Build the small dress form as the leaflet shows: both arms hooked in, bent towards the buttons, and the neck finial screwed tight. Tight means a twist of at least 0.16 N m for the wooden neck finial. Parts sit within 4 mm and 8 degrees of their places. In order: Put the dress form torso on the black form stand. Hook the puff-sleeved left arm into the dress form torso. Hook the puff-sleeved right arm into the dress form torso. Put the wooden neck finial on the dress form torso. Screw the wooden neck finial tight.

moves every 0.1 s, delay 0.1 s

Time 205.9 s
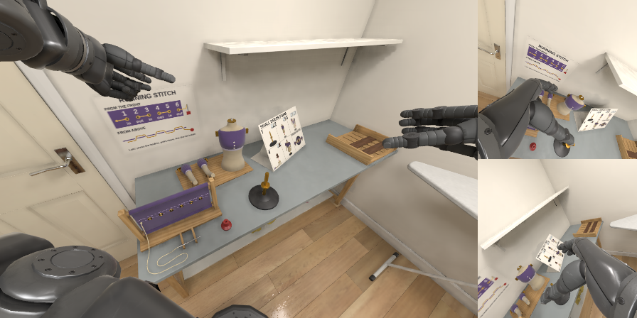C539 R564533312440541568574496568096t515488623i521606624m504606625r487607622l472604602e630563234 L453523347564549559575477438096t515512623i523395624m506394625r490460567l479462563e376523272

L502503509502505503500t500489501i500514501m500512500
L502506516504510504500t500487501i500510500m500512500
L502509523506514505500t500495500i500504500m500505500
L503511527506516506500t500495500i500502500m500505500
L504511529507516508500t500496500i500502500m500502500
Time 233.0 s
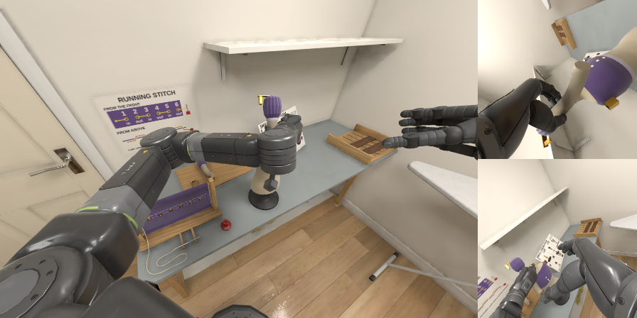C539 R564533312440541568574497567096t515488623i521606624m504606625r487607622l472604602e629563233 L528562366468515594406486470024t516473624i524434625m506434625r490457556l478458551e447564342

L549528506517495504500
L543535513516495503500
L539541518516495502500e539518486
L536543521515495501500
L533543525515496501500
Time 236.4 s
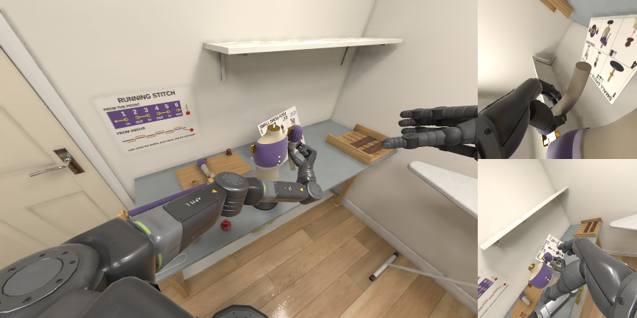C539 R564533312440541568574497568096t515488623i521606624m504606625r487607622l472604602e629563233 L557602398452466581414500449024t516473624i525434625m507434625r490457556l478458551e490589323

L498504500
L498504499
L499504499
L499504499
L499504499
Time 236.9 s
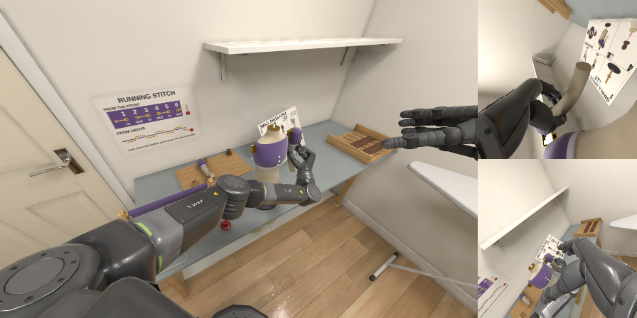C539 R564533312440541568574497567096t515488623i521606624m504606625r487607622l472604602e629563233 L557605398452466581414500448024t516473624i525434625m507434625r490457556l478458551e491590322

L498504499
L498504500
L498504500
L498504499
L498504499
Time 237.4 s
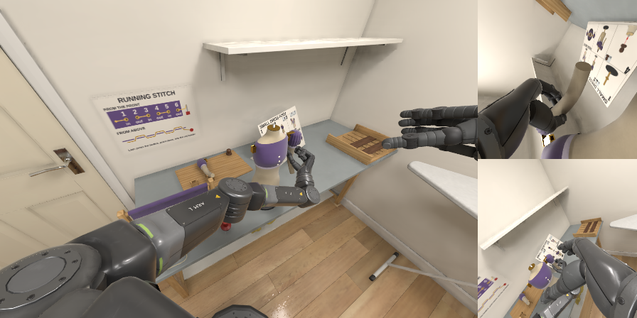C539 R564533312440541568574497567096t515488623i521606624m504606625r487607622l472604602e629563233 L557608398452466581414500449024t516473624i525434625m507434625r490457556l478458551e492591320

L499504499
L499502499
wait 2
L498500500t503478493i497512496m499510497
Lt501496499i499502499m500502499
Lt500501500i500499500m500499500
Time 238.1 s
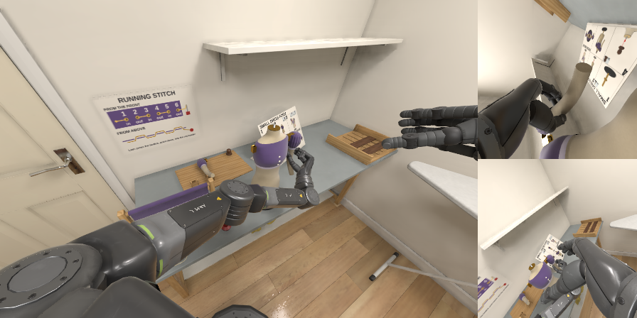C539 R564533312440541568574497568096t515488623i521606624m504606625r487607622l472604602e629563234 L557609398452466581414500449024t515473624i524434625m507434625r490457556l478458551e493592319

L499499499t500501500i501498500m500498500
Lt501501500i501498500m500498500
Lt501501500i500497500m500497500
Lt501506500i500493500m500493500r500501502l500501502
Lt500508500i499491500m500491500r500501504l500501503
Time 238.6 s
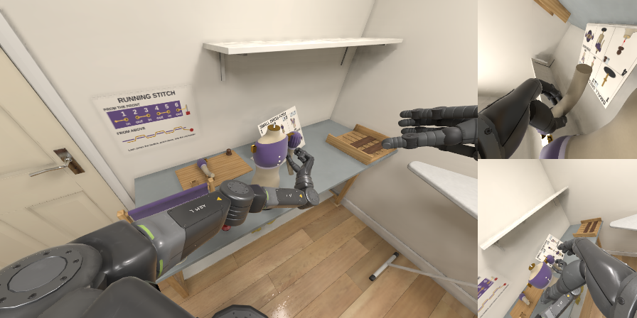C539 R564533312440541568574497568096t515488623i521606624m504606625r487607622l472604602e629563233 L557610398452466581414500449032t515477624i525431625m507430625r490458556l478458551e493592319

Lt500506500m499494500r500503505l501503504
Lr500501506l501501505
hold
Lr500499503l500500503
L500499497r500500502
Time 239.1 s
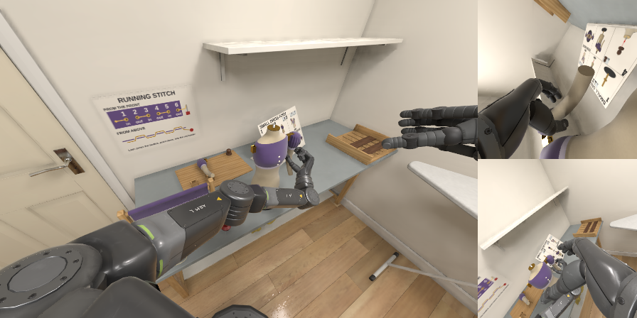C539 R564533312440541568574497568096t515488623i521606624m504606625r487607622l472604602e629563234 L557610398452466581414500449046t515484624i524423625m506423625r490460564l479460557e493592319

L504500490r500500502l500500502
L510501479e506507491
L517501466
L519494460499502497500
L512476463498504491500
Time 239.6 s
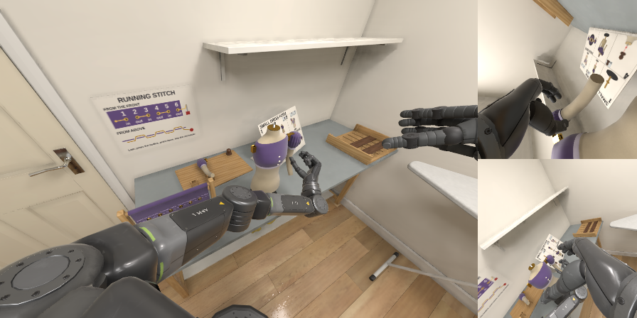C539 R564533312439541568574497568096t515488623i521606624m504606625r487607622l472604602e629563233 L563610388452467581414500449047t515484624i524423625m506423625r490459566l478461559e495594316

L500460473496505487500
L490448484495506484500
L483442491495507483500
L481440495496507483500e472481525
L480441495495507483500e475481521
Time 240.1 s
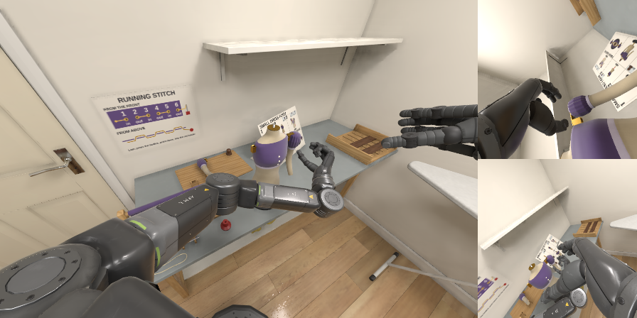C539 R564533312439541568574497568096t515488623i521606624m504606625r487607622l472604602e629563234 L561588377456486588411518458047t515484624i524423625m506423625r490459566l478461559e485591325

L476442496494506485500e474481519
L471446497493505488500e472483517
L464452499491505493500e468484516
L457458501489504497500e464484515
L450467504488502503500e460483514
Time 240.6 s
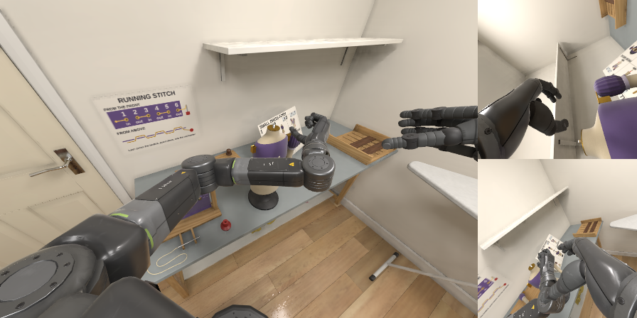C539 R564533312439541568574497568096t515488623i521606624m504606625r487607622l472604602e629563233 L548563376465507593412531464047t515484624i524423625m506423625r490459566l478461559e470582335

L446476506488501508500
L446487507487501512500
L447495509487500513500
L447504512487500513500
L446511514486499510500
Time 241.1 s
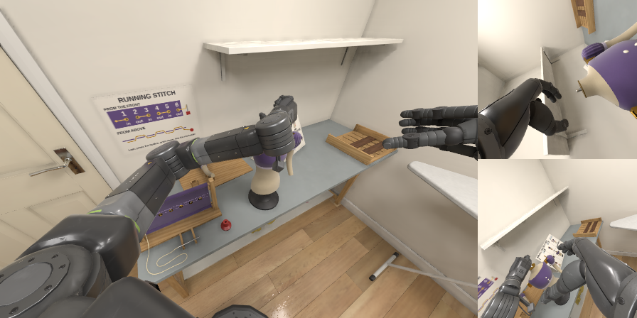C539 R564533312439541568574497568096t515488623i521606624m504606625r487607622l472604602e629563233 L521555380464522591408507462047t515484624i524423625m506423625r490459566l478461559e448574340

L448519516485499506500e453498494
L452524518485499503500
L455528520486499500500
L458532521487499497500
L461535521487498495500
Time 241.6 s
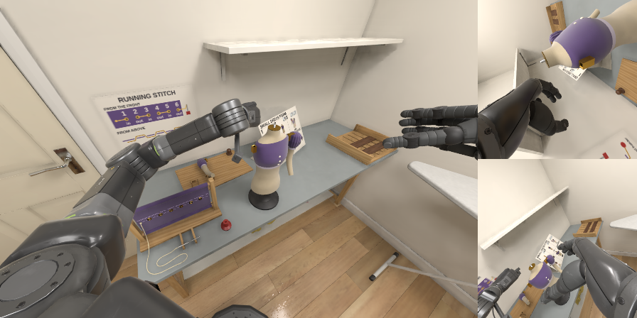C539 R564533312440541568574497568096t515488623i521606624m504606625r487607622l472604602e630563233 L496568389461541583408490462047t515484624i524423625m506423625r490459566l478461559e425574336

L464536521487498493500
L466538521488498492500
L467539522488498491500
L468540522488498489500
L469541522489498489500
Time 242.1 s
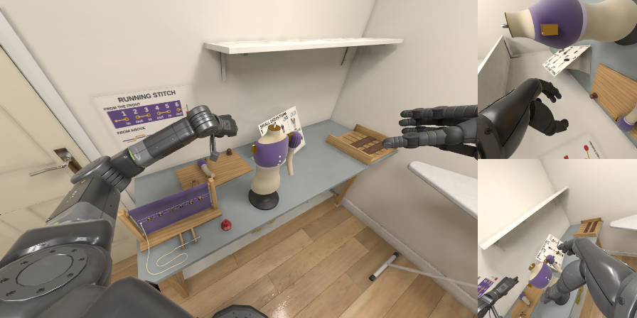C539 R564533312440541568574497568096t515488623i521606624m504606625r487607622l472604602e630563233 L478589400466564569408494460047t515484624i524423625m506423625r490459566l478461559e408578327

L470542522489498489500
L471542522489497488500
L471541522489497488500
L470543522489498489500
L470543522489498489500
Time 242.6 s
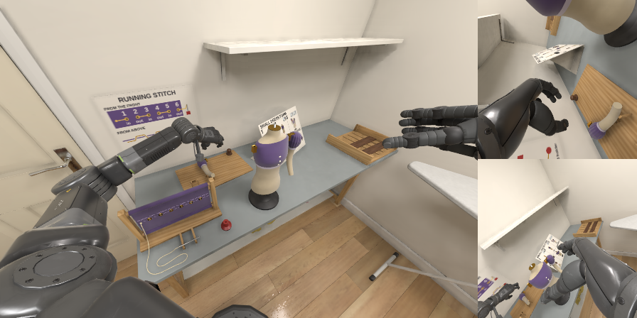C539 R564533312440541568574497568096t515488623i521606624m504606625r487607622l472604602e630563233 L463612412479582553410505456047t515484624i524423625m506423625r490459566l478461559e400581321

L472543522489497489500
L474544522490497489500
L477545520491498491500
L481544516494499493500
L487540512496499495500
